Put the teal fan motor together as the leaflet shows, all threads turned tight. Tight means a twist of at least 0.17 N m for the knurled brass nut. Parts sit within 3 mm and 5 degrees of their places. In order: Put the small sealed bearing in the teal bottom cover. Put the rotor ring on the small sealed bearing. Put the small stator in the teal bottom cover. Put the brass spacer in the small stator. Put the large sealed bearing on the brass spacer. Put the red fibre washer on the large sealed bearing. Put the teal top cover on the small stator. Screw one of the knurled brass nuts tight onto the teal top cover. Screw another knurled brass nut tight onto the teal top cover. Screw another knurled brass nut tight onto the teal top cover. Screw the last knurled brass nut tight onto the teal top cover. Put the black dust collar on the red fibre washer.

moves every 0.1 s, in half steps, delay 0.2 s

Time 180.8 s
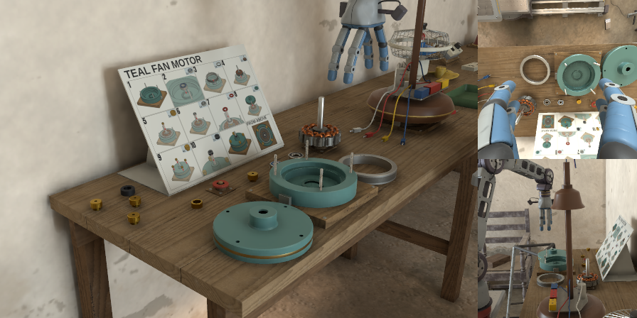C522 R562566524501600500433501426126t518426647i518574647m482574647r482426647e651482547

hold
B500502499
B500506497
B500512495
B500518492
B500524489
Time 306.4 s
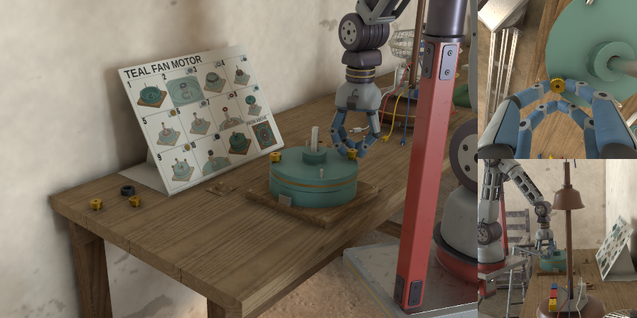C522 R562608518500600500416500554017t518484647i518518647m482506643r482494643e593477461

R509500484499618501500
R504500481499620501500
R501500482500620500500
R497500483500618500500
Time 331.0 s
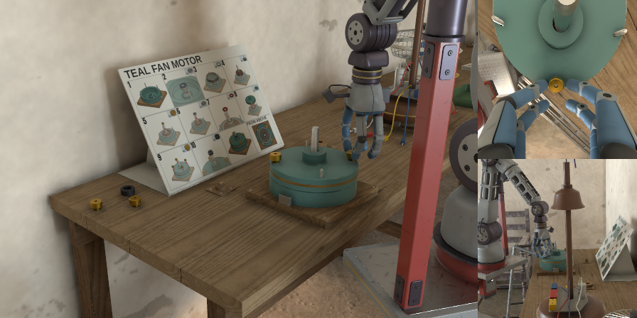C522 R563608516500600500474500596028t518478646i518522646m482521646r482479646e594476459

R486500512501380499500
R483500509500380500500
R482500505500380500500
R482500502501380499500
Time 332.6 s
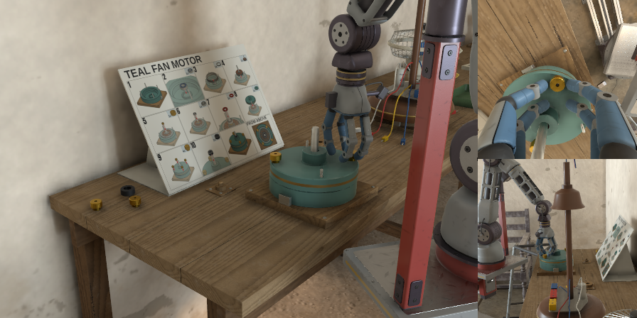C522 R555608513500600500539500408028t518478646i518522646m482521646r482479646e591476459

hold
R500504500500506500500t500501500i500499500r500501500
R499506501500512500500t500505500i500496500m500496500r500504500
R500504503500516500500t500508500i500492500m500493500r500508500
R499502504500522500500t500510500i500490500m500490500r500510500
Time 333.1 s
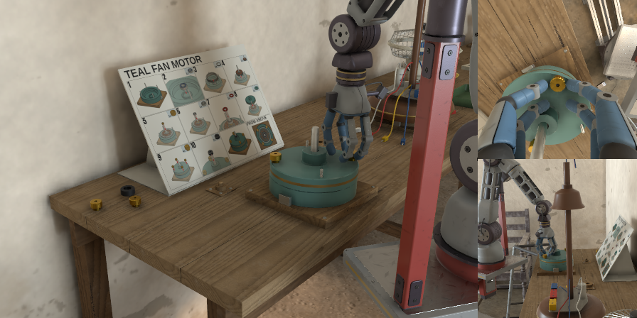C522 R555609513500600500537500407026t518479646i518522646m482521646r482479646e591476460

R497500509499556501500t500507497i500489496m500490496r500510496
R499500513499594501500t500518490i500471485m500476487r500524486
R503502517499612501500t500528482i500458472m500466476r500534475
R505500518500616500500t500530482m500472480r500529480
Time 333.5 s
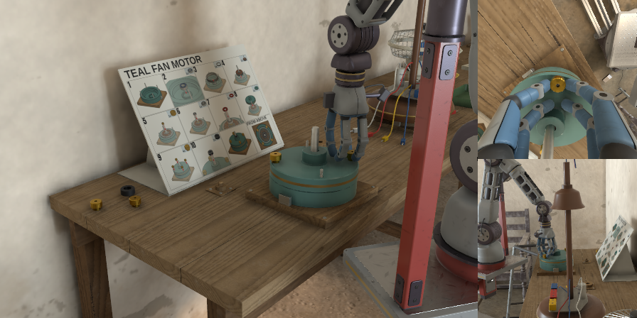C522 R554609514500600500516500401019t518483647i518519647m482512645r482488646e591477461

R509498517500616500500t500532482i500457472m500471480r500529480
R512498514500616500500m500471481r500529481
R513498510499618501500
R516498507499618501500
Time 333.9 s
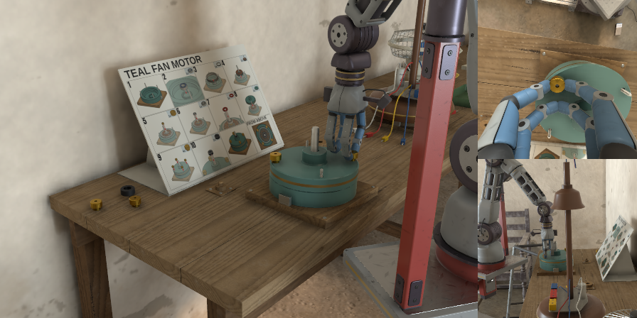C522 R556609518500600500430500429016t518484645i518517646m482505640r482496640e590477463

R516498504500616500500
R517498500500616500500
R515498495500618500500
R513498493499618501500
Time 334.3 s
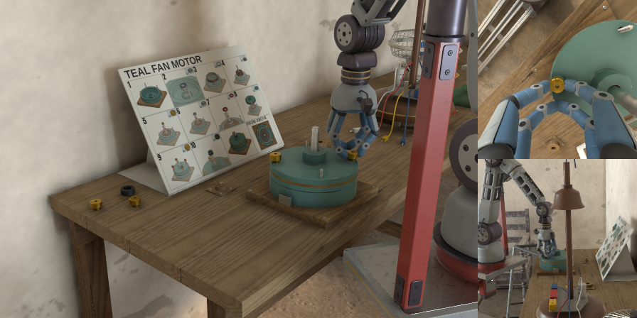C522 R559609519500600500400500495016t518484645i518516646m482505641r482496641e591477463

R512498490500616503500
R510498487501616501500
R505498486500618500500
R502498486499614501500
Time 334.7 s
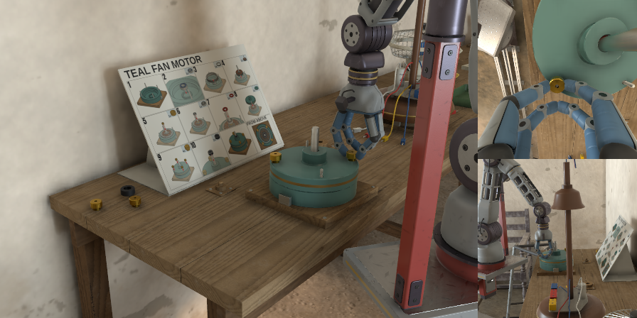C522 R563609518500600500430500572016t517484645i518516646m482505641r482496641e593477462

R500498489501586501500
R498498493501558501500
R500500503500488500500
Ri499458472
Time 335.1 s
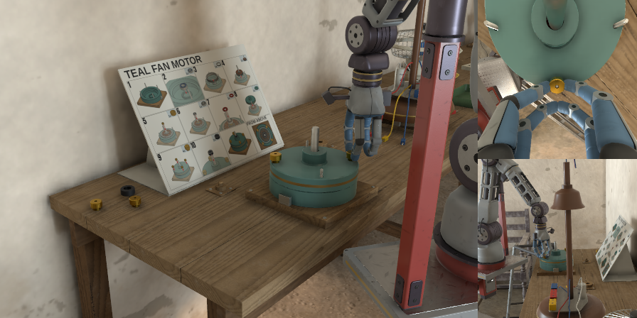C522 R564609514500600500499500600016t516484645i518516646m482505641r482496641e594476459

Ri499458472
Ri499458472
Ri499458472
R499500501500502500500i499458472
